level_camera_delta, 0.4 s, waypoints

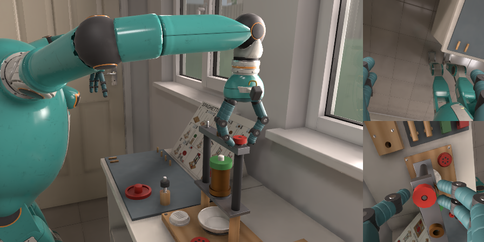R 137 218 648, 0 100 0, -98 -1 -19, 37, tips 0 -27 146, 12 27 147, -12 27 147. L -374 234 1345, 0 100 0, 57 0 -82, 126, tips 0 75 145, 12 -74 147, -12 -74 147. Base. Camera 521, 0 27 96, 100 -1 0

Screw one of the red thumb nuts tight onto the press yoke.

R499500501501399501499t500500500i500501500m500500500 L500500500 B500500500
